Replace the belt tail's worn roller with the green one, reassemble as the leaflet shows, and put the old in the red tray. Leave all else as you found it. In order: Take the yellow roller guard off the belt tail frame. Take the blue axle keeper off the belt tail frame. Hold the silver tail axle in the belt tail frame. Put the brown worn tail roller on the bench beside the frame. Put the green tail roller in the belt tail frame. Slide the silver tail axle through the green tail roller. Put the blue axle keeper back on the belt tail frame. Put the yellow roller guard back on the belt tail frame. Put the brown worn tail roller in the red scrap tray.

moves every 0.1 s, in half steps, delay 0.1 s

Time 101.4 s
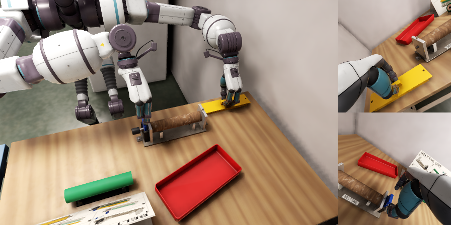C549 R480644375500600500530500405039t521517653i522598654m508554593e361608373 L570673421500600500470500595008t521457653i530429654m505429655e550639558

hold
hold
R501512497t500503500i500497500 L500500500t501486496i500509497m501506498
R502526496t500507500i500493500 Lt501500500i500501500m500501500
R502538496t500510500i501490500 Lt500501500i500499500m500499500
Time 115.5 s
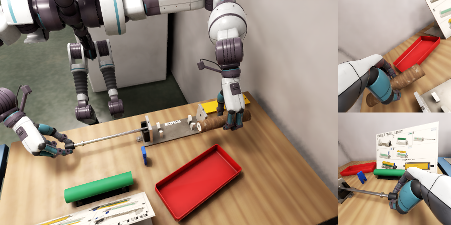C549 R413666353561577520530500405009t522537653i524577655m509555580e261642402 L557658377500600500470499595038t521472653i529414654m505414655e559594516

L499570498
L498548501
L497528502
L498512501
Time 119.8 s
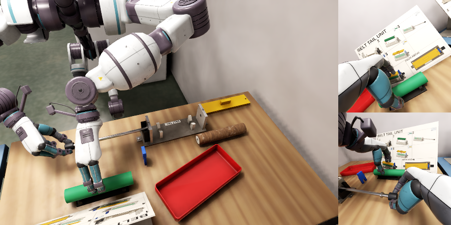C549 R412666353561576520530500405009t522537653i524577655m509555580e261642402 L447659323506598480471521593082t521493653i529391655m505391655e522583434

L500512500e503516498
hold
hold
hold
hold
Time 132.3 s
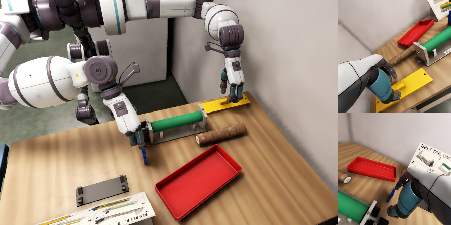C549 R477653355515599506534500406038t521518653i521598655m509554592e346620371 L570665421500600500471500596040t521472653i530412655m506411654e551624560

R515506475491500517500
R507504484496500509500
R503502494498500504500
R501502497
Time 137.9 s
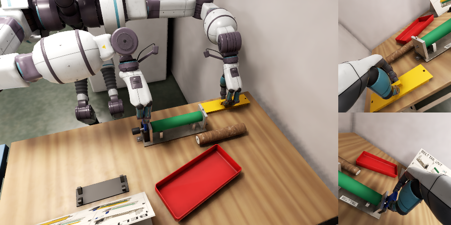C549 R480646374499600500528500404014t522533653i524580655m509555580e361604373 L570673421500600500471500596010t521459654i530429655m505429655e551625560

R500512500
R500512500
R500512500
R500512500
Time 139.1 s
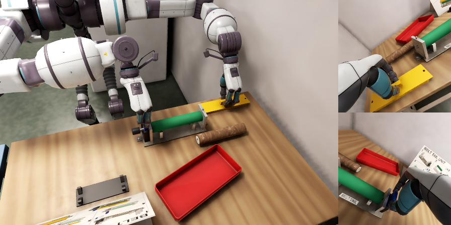C549 R480652374499600500528500404014t522533653i524580655m509555580e360607373 L570673421500600500471500596010t521459654i530429655m505428655e551624560

L500500500
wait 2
Rt502512497i501488497m500501499
R500502500t503520495i503481494m500501500
R500504500t503524494i503477493
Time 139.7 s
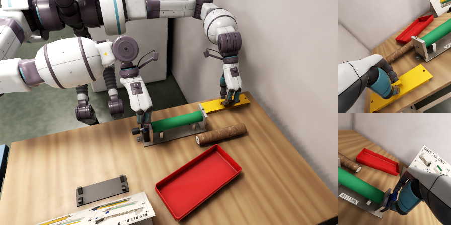C549 R480652374499600500528500404014t522533653i523580654m509556579e360607373 L570673421500600500471500596010t521459654i530429655m505429655e551625560

R500508500t503524493
R500514500m500500499
R500518500i504476492
R502522499
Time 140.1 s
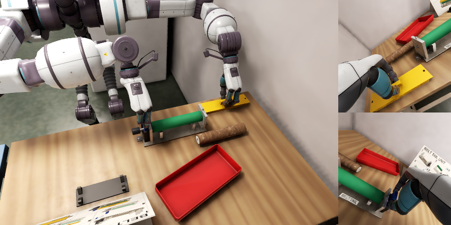C549 R480653374500600500528500404013t522535653i523580655m509556579e360608373 L570673422500600500471500596010t521459654i530429655m505429655e551624560

R502526499
R499528498t502523493
R501502497 Lt501494498
hold
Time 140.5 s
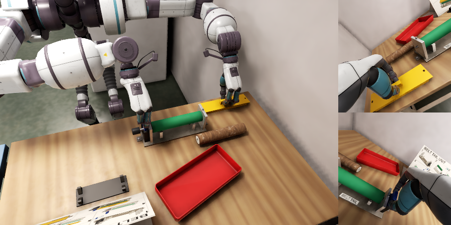C549 R480653374500600500528500404013t522534652i523580654m509556578e360608373 L570673422500600500471500596010t521459654i530429655m505429655e551624560

hold
hold
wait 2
R500500500
R500498500
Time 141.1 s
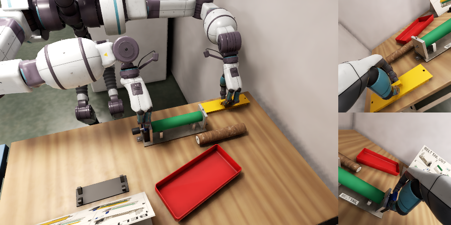C549 R480653374499600500528500404014t522533653i523579654m509556578e360608373 L570673421500600500471500596010t522459653i530429655m505429655e551625560

hold
R500496500
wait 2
R500498500t502518495i503483495 L500488500
R500500500t501506499i501494499 L500472500
Rt500499500i500501500 L500446500
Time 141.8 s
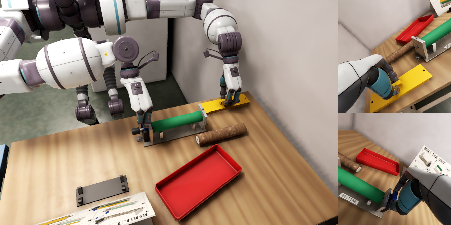C549 R480653374499600500528500404014t522533653i523579654m509556578e360608373 L570673421500600500471500596010t522459653i530429655m505429655e551625560

L498422501
L495404499
Rt500499500i500501500 L487402494
R499492498t500498500i499503500 L465420479
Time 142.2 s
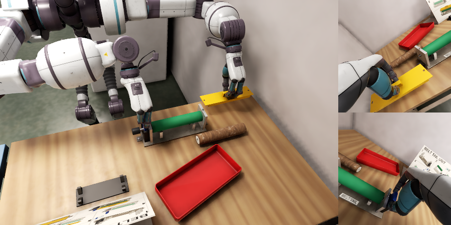C549 R480653374499600500528500404017t522531653i523581655m509556578e360608373 L570658421500600499471500596010t522459653i530429655m505429655e552624559

R499478498t500493500i499508500m500499504 L439444464
R497454499t500491500i499511500m500498508 L419468448
R490438499t500489500i499512500m500498509e494464501 L408482442
R468438498i499509500m500500509e471460498 L403490441
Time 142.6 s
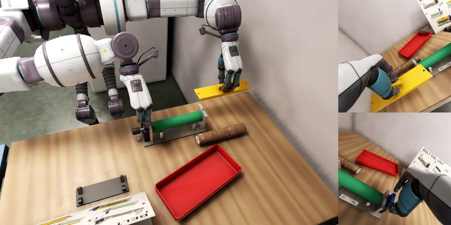C549 R480648374499600500528500404026t522525653i522589655m509555583e360606373 L558644414500600500470500596010t522459653i530429655m505429655e555619550

R444450496 L404490443
R419466492m499501504 L403488441
R403476489500498500500 L403488441
R395482487e396494496 L403488441
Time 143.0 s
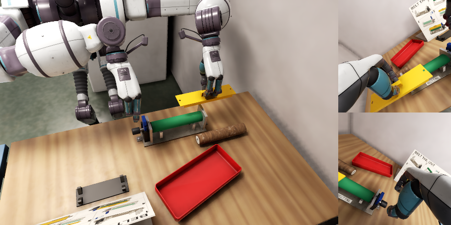C549 R469637373500600500528500404038t522518653i521598655m509555591e351600372 L538642402500600500470500596010t522459653i530429655m505429655e558610537

R396484489e393494500 L404490443e505458418
R403482492500498500500e401498505 L413500446e501466418
R414488492e412504507 L424512454e498472429
R436490493e435500508 L450524466e498482453
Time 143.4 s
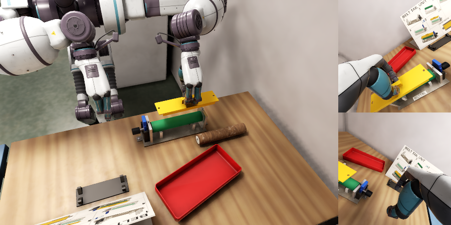C549 R448633371500600499530499404038t522518653i521598655m508555592e329600372 L519641389500600500470500596010t522459653i530429655m505429655e559601519

R458494495e457498506 L474536483e500502477
R480496498 L493530495e501508495
R493496500 L500518500e501504502
hold
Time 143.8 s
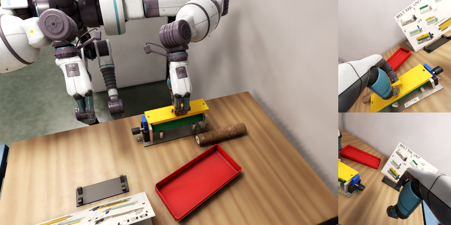C549 R438632369500600499530499405038t522518653i521598655m508555592e318600373 L511647384500600500471500596010t522459653i530429655m505429655e559600512

L500502500
hold
hold
hold
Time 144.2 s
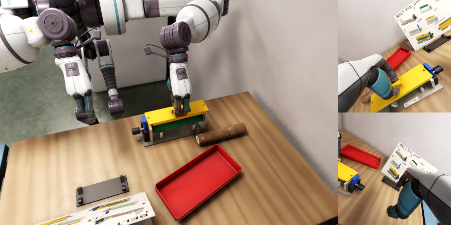C549 R437632369500600499530500405038t522518653i521598655m508555592e318600373 L511648384500600500471500596010t522459653i530429655m505429655e559600512

hold
L500500500
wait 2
L499502498500502500500
L499504494500504500500
L499506494
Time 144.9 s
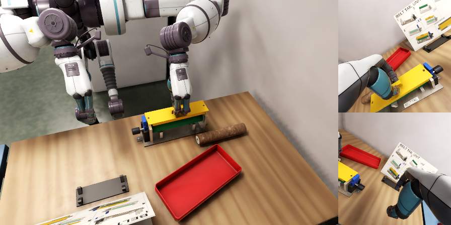C549 R437632369500600499530500405038t522518653i521598655m508555592e318600373 L511648384500600500472500596010t522459653i530429655m505429655e559600512

L500510496501502502500
L499512498
L500512500
L498512501
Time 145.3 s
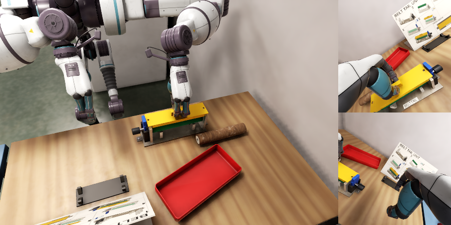C549 R437632369500600499530500405038t522518653i521598655m508555592e318600373 L511651383499600500473499596010t522459653i530429655m505429655e559600511

L500512500
L500510500
L500508500
L500498500
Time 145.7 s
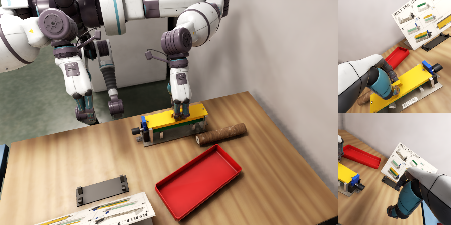C549 R437632369500600499530500405038t522518653i521598655m508555592e318600373 L511652383499600500473500596010t522459653i530429655m506429654e559600511

L500498500
hold
hold
hold
hold
